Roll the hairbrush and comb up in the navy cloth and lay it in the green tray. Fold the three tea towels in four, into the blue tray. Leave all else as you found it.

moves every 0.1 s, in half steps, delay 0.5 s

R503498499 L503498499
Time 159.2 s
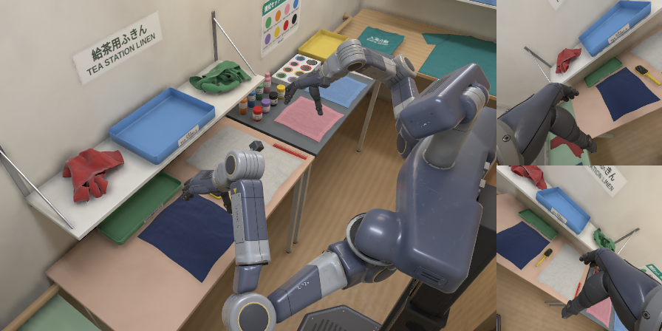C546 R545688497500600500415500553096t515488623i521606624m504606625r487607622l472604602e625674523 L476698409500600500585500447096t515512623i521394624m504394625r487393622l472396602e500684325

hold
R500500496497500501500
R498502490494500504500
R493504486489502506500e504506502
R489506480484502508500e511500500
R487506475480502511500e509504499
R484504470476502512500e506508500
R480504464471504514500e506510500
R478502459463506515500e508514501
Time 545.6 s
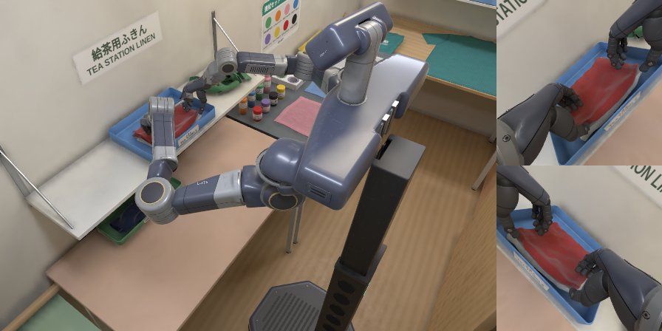C546 R451716531491599488405495530035t515522624i521572626m504572625r487572622l472574609e555684550 L429716498507599512562505422035t515478624i521429625m504429625r488428621l473426609e447681394

R536446497513510512500 L514448465505490515500
R536450502513510510500 L511450463505490513500
R535456504510508508500 L506456464505492513500
R531462504508506508500 L505464467504494510500e504482474
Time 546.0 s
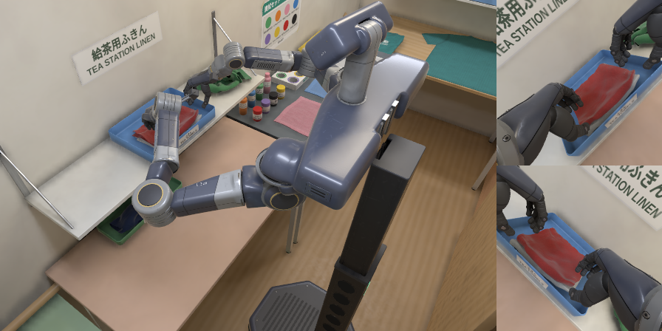C546 R457705530484599495407487534035t515522624i521572626m504572625r487572622l472574609e560681553 L432705493498599516564514425035t515478624i521429625m504429625r488428621l473426609e447676388

R524472504507506505500 L504474476503494508500
R517482501505504504500 L503482482502496505500
R509492499 L502490490
hold
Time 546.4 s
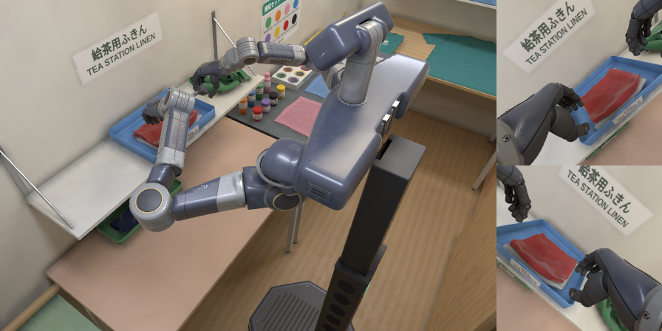C546 R464696531477597504410478538035t515522624i521572626m504572625r487572622l472574609e566676555 L433696486487597520567523430035t515478624i521429625m504429625r488428621l473426609e447673381

hold
R503498499
hold
B500494500
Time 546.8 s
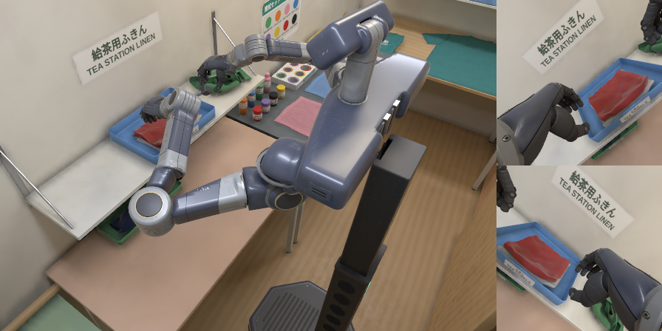C546 R467691532474596509412473540035t515522624i521572626m504572625r487572622l472574609e568674555 L433691482483596521568527432035t515478624i521429625m504429625r488428621l473426609e448670378

B499485500
L506498502499500502500 B499474500
B498465499
B498456499
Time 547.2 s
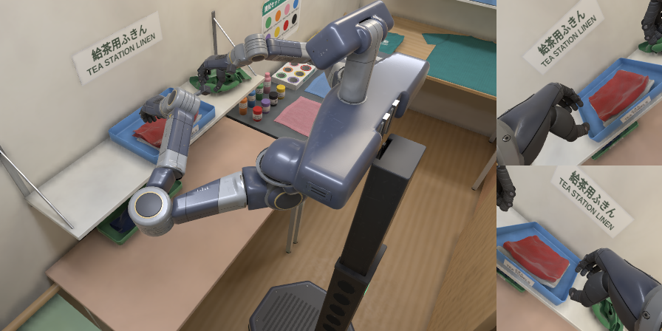C546 R467691532475596508412473540035t515522624i521572626m504572625r487572622l472574609e568674555 L433691482483596521568527432035t515478624i521429625m504429625r488428621l473426609e448670378

B498449499
B498444499
R501500498 B497441499
B497440500
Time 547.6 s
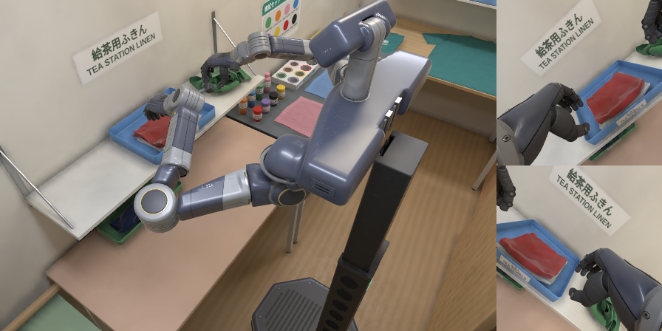C546 R474691541475596509412474540035t515522624i521572626m504572625r487572622l472574609e575674564 L440691492483596521568527432035t515478624i521429625m504429625r488428621l473426609e454670386

B497442500
B498445499
B498449499
B498454499
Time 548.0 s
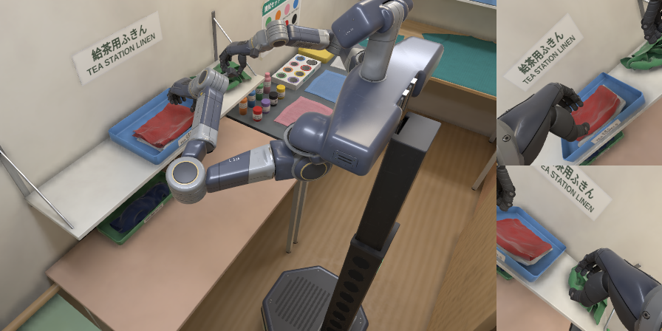C546 R491692563475596508412473540035t515522624i521572626m504572625r487572622l472574609e590674583 L456691513482596521568527432035t515478624i521429625m504429625r488428621l473426609e469670406

B498462499
B499472499
B499483500
B499493500
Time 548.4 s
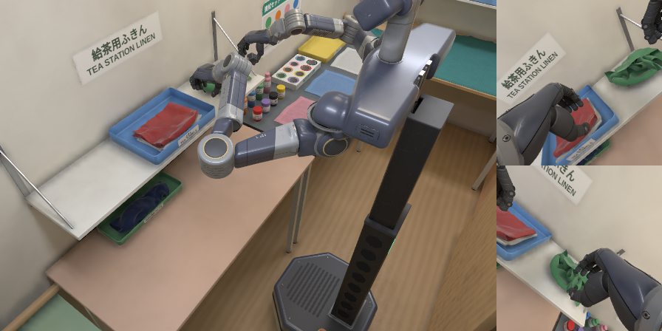C546 R504691580474596508413473540035t515522624i521572626m504572625r487572622l472574609e605674603 L470691531482596521567527431035t515478624i521429625m504429625r488428621l473426609e484670426

hold
hold
hold
hold
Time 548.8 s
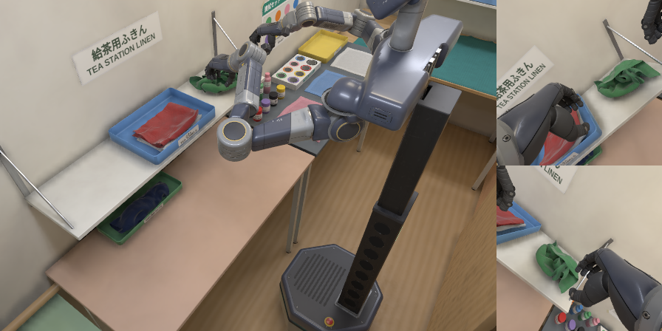C546 R513692592474596508413473541035t515522624i521572626m504572625r487572622l472574609e613674613 L479691542482596520567527431035t515478624i521429625m504429625r488428621l473426609e492670436

hold
hold
hold
hold
